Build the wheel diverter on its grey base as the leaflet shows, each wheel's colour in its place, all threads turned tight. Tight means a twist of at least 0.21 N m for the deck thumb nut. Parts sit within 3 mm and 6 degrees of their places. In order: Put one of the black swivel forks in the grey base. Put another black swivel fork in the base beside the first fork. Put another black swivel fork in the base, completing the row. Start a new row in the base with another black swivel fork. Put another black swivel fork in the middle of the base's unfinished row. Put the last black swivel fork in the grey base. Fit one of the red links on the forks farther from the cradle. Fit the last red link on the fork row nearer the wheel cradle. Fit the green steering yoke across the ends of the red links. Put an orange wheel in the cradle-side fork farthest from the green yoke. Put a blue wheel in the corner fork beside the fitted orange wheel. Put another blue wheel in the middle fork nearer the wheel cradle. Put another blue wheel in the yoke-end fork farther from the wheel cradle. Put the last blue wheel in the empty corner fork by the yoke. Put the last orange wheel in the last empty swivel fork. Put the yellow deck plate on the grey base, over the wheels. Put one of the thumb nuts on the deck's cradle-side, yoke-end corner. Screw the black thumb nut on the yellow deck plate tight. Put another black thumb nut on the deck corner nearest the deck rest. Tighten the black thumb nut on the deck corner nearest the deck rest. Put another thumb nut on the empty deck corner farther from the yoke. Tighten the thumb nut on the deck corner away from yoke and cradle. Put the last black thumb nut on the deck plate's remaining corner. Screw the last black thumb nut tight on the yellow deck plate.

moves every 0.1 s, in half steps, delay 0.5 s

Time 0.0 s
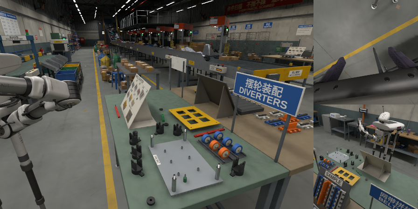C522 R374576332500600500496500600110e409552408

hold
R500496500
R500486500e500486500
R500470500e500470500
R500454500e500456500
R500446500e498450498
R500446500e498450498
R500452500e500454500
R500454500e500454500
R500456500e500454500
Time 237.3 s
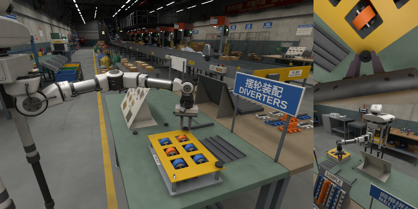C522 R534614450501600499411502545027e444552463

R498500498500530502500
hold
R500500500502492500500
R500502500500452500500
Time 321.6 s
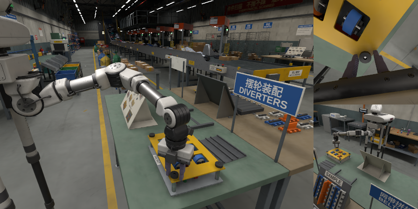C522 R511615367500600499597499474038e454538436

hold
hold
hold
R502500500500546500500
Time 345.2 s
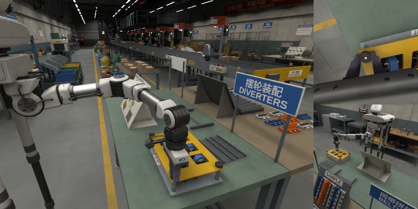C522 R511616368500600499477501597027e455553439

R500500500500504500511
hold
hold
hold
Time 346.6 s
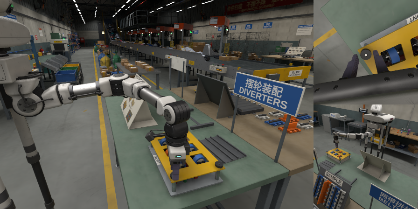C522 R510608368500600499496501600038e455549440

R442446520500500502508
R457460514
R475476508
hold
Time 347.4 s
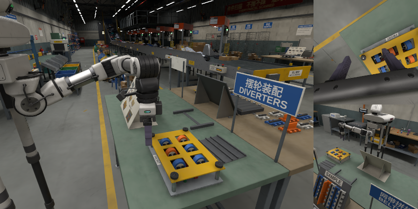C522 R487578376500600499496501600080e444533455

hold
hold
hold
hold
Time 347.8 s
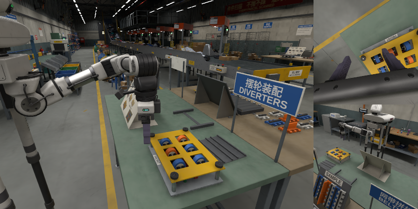C522 R487578376500600499496501600080e444533455

hold
hold
hold
hold
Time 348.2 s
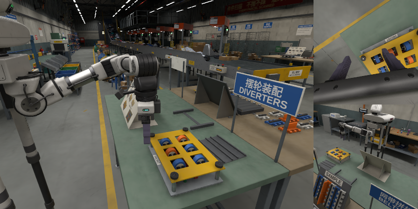C522 R487578376500600499496501600080e444533455

hold
hold
hold
hold
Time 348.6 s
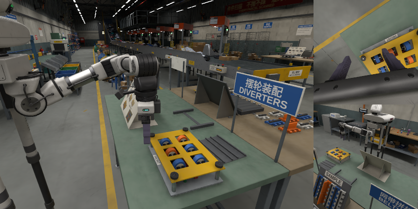C522 R487578376500600499496501600080e444533455

done
